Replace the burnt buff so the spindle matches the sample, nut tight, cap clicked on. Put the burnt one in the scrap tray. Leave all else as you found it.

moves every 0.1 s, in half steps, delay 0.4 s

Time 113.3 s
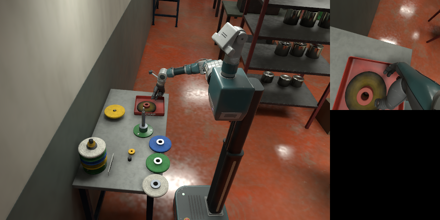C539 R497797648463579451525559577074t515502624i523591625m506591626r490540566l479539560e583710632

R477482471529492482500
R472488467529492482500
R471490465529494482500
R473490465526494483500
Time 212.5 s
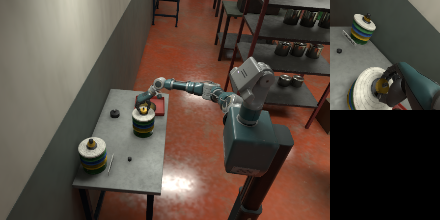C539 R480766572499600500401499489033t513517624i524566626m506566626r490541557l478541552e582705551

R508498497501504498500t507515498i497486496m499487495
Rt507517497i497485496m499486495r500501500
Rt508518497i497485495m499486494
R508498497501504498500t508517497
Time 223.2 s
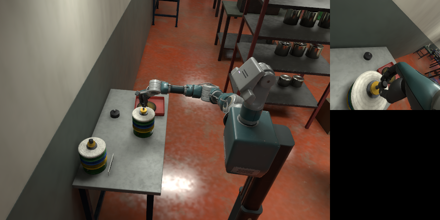C539 R481755572499600500449499586015t515530624i523561625m506560625r490543556l478542551e578708549

R501512498
hold
hold
hold
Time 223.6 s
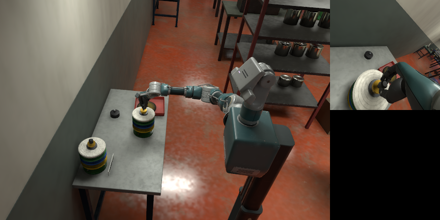C539 R481758572499600500449499586015t515530624i523561625m506560625r490543556l478542551e579709549

hold
hold
R501504496t504525491i498486495m499488496
R501510496t504528489i498484494m499487495
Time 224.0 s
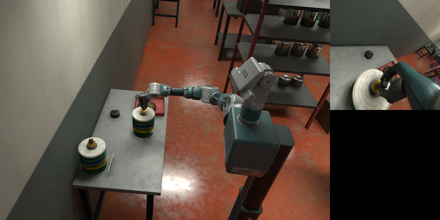C539 R481759572500600500449499586015t514530624i523561625m506560625r490543556l478542551e579710548

R501514496
R501514496m499486494
Rt505527489
hold
hold
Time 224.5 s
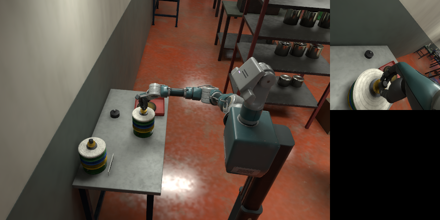C539 R481761572499600501449499586014t514531624i525560625m506560625r490543556l478542551e579710548

hold
R501502496
R501498496
R501492496
R501488496
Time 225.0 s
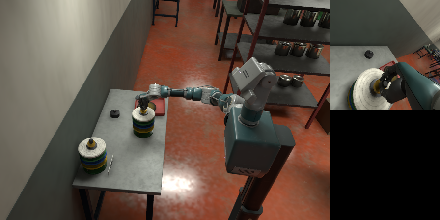C539 R481761572499600501449499586013t513532623i525560625m505559625r490543556l478542551e578711548

R501486496
Rt506526489m501488494
hold
Rt506525490m500488494
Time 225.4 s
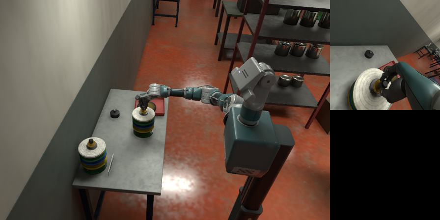C539 R481761572500600500449499586013t513532624i525560625m505559625r490543556l478542551e578711548

R500488494t504519494i497489496m499491496
R500490494t501507499i499496499m500497499
R500492496t500499500i500501500m501500500
R500494496t500499500i500501500m500501500
R500494496t500498499i500501499m500501499
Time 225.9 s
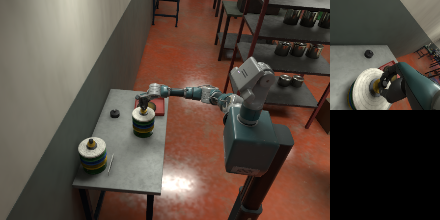C539 R481761572500600500449500586013t515531624i525560625m506560625r490543556l478542551e579710548

R500482496t500498499i500502499m500502499
R501468496t501495500i500505500m500506499r500499501l500499501
R502456494t501490501i499511500m500512499r500499502
R500454489t501486501i499515500m500517499r500498506l501498505
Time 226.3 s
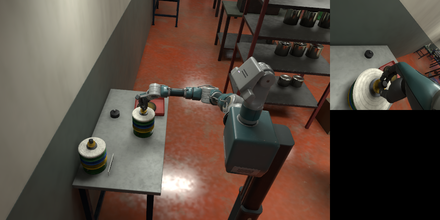C539 R481761572500600501449499586018t514529624i526562626m506562626r490543556l478542551e579711548

R492458471500496500500t501483501i499517500m500517500r500499504l501499504
R486464449498494499500t500482500i499517500m500516500
R479468429498492499500t500488500r500498503l501498503
R474470414501492498500r500498503l501499503e464508488
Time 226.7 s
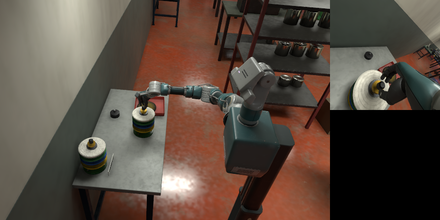C539 R481755571499600500449499586028t514525624i525568625m506568625r490542557l478541551e579709549

R470470408501492498500r500499503
R472468409500492500500r500500502
R475472417500492500500l500500501
R479476429500492500500r500501501l500500501
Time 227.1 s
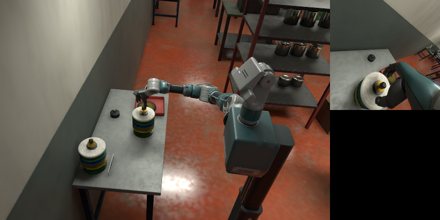C539 R478747562499600500446500584068t515505625i524588625m506589625r490540561l479539556e575709548

R484482448r500501501
R491488464498496499500r500501501
R497494481
Rl500500501
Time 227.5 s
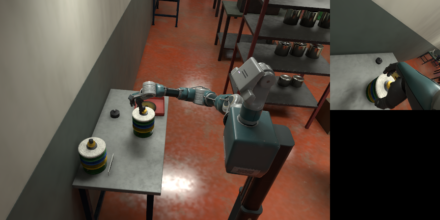C539 R472741543500600500441500581072t515503625i524590625m506590625r490539565l479539558e566712544

hold
hold
R501498496
hold
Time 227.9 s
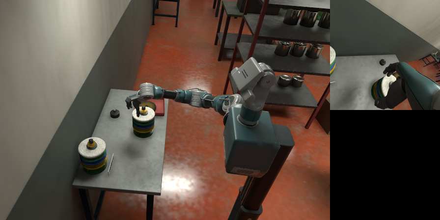C539 R469738535500600500438500579072t515503625i524590625m506590625r490540566l479539559e561713541

hold
hold
hold
hold
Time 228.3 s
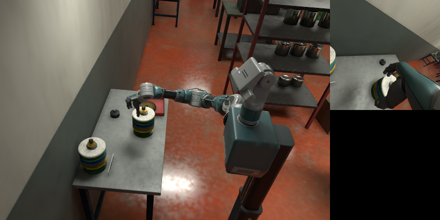C539 R469738535500600500438501579072t515503625i524590625m506590625r490540566l479539560e561713541

hold
hold
hold
hold
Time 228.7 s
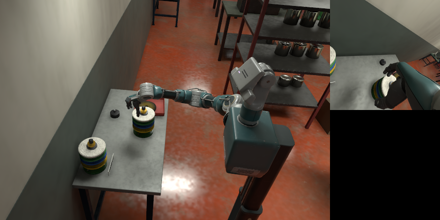C539 R469738535500600500438501579072t515503625i524590625m506590625r490540566l479539560e561713541

done
